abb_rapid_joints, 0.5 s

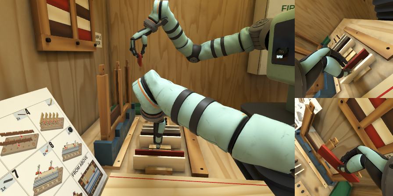R joints 62 44 -20 97 93 -123 69, 558 -210 343, -1 -3 -100, 98 22 -2, 4, tips 12 31 105, 18 47 105, 3 47 104. L joints 41 31 -31 89 103 -95 -22, 465 96 96, 1 0 -100, 0 100 0, 15, tips 13 -25 104, 18 -53 105, 3 -53 105. Torso joints 316. Base. Camera 451 593 353, 9 -97 -24, -100 -9 -1
T_ROB_R: MoveAbsJ [62.0,44.0,-19.8,97.4,93.4,-123.0,69.0], vmax, fine, tool0;
T_ROB_R: g_MoveTo 3.7;
T_ROB_R: Set_thumb [12.4,30.7,104.8];
T_ROB_R: Set_index [18.2,47.1,105.1];
T_ROB_R: Set_middle [3.1,46.8,104.1];
T_ROB_L: MoveAbsJ [40.5,30.8,-31.1,89.1,103.0,-95.5,-21.6], vmax, fine, tool0;
T_ROB_L: g_MoveTo 15.3;
T_ROB_L: Set_thumb [12.7,-25.4,104.2];
T_ROB_L: Set_index [17.5,-53.3,104.9];
T_ROB_L: Set_middle [3.0,-53.3,105.0];
Set_torso [316.0];
Set_base [0.0,0.0,0.0];

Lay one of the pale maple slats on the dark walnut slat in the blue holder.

T_ROB_R: MoveAbsJ [71.5,40.8,-22.2,81.2,85.8,-120.9,71.3], vmax, fine, tool0;
T_ROB_R: g_MoveTo 0.0;
T_ROB_R: Set_thumb [12.0,40.6,101.7];
T_ROB_R: Set_index [18.0,42.9,103.5];
T_ROB_R: Set_middle [3.5,41.8,101.8];
T_ROB_L: MoveAbsJ [39.6,30.6,-31.2,88.7,102.5,-94.9,-22.9], vmax, fine, tool0;
T_ROB_L: g_MoveTo 15.4;
Set_base [0.1,0.0,0.0];
